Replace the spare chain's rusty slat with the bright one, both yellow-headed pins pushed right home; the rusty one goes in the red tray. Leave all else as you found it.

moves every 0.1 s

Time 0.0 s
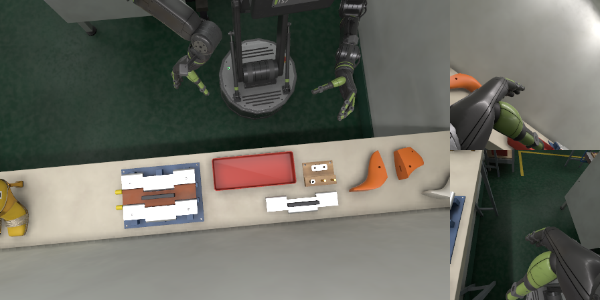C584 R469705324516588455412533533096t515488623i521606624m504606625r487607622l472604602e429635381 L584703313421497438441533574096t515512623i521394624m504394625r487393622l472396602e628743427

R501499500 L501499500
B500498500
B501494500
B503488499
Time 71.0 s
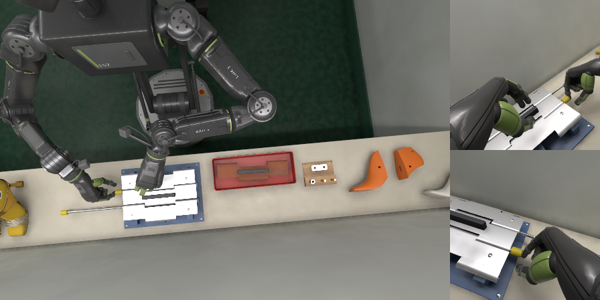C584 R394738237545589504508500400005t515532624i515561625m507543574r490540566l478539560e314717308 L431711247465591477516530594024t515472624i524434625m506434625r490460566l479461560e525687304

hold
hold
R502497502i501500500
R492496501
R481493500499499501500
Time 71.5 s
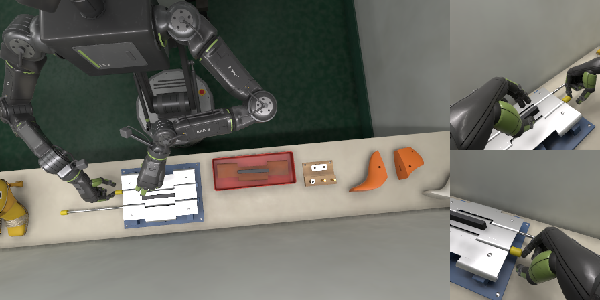C584 R393737237546589505510500400005t515532624i516562625m507543574r490540566l478539560e313716308 L432711247465591477516530594024t515472624i524434625m506434625r490460566l479461560e526687304

R472490499499499503500
R467484497500500504500i499500500
R464481495500500506500 L499499501
R463484491499500507500e487482502
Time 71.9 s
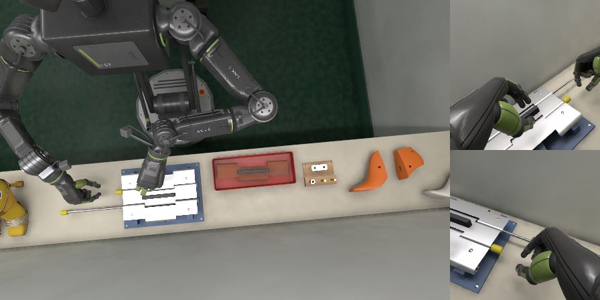C584 R379731236540591504510500400005t515532624i516561625m507543574r490540566l478539560e304708310 L431711247465591477516530594024t515472624i524434625m506434625r490460566l479461560e525687304

R462488485499500508500e490485501
R459494480499500508500e492485498
R457497476499500509500e494487496
R457498476499500509500e497490495
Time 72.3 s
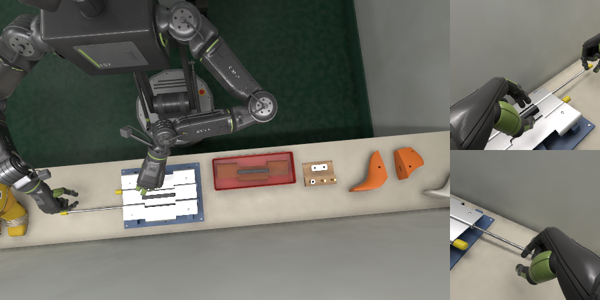C584 R361729227529596503510500400005t515532624i515562625m507543574r490540566l478539560e300702310 L431711247465591477516529594024t515472624i524434625m506434625r490460566l479461560e525688304

R460498477499500508500
R463500481499500507500
R467504486499500507500
R475509493499500506500
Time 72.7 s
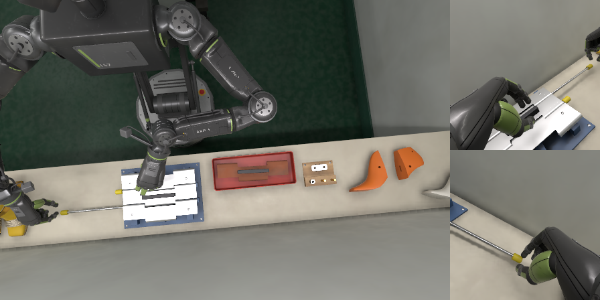C584 R344729218519598502510500401005t515532624i515562625m507543574r490540566l478539560e299699309 L431711247465591477516530594024t515472624i524434625m506434625r490460566l479461560e525687304

R483513498499500504500
R492515500
R498516501
R501513501
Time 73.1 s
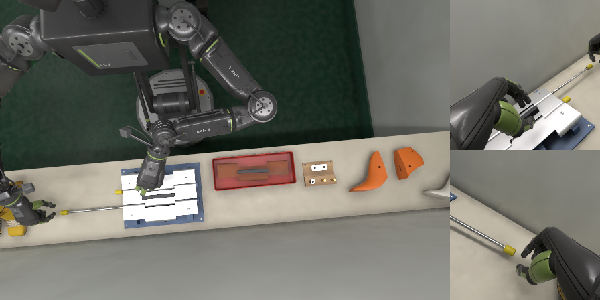C584 R339736217516599501510500401005t515532624i515562625m507543574r490540566l478539560e299700311 L431711247465591477516530594024t515472624i524434625m506434625r490460566l479461560e525687304

R502509501
R502503501
hold
hold
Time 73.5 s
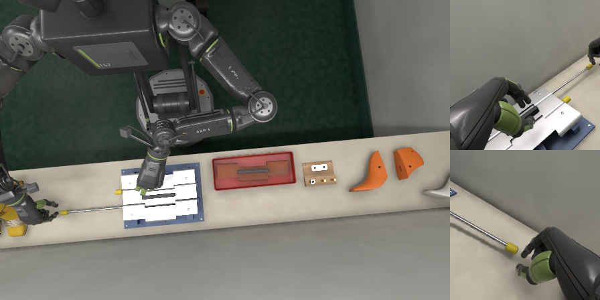C584 R339739217516599501510500401005t515532624i515562625m507543574r490540566l478539560e299700311 L431711247465591477516530594024t515472624i524434625m506434625r490460566l479461560e525687304

R503498502
R505498502500500499500
R508499502
R511498502500500498500
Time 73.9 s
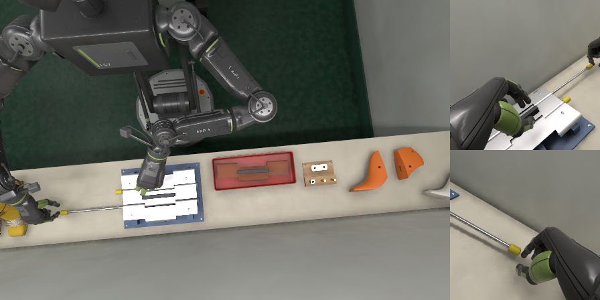C584 R342739218517599501510500401005t515532624i515562625m507543574r490540566l478539560e299701311 L431711247465591477516530594024t515472624i524434625m506434625r490460566l479461560e525687304

R513498502500500498500
R514498502500500498500
R519497503500500497500
R522496504501499496500
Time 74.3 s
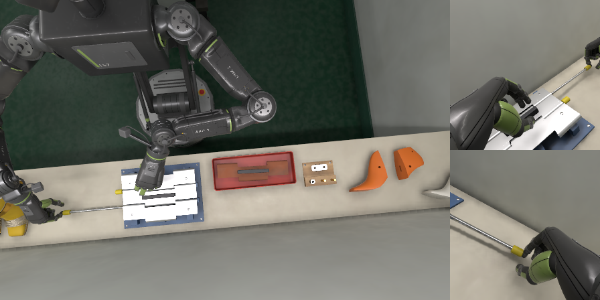C584 R346738218520598502509500400006t515532624i515562625m507543574r490540566l478539560e300702310 L431711247465591477516530594024t515472624i524434625m506434625r490460566l479461560e525687304

R525495504501499496500
R527495504500499496500
R531496505500499495500
R534497505500499494500e512512494
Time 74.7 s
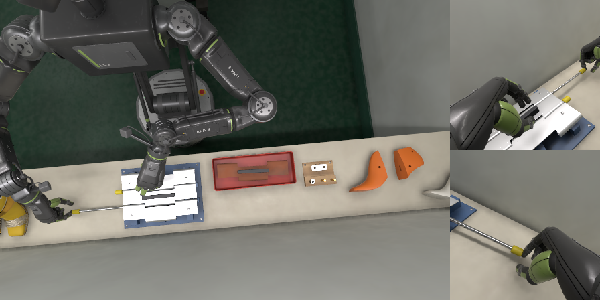C584 R356737219526597502509500400006t515532624i515563626m507543574r490540566l478539560e303704308 L431711247465591477516530594024t515472624i524434625m506434625r490460566l479461560e525687304

R538498505500499493500
R541499505500499492500
R542499506501499492500i500498500
R543498506501499493500
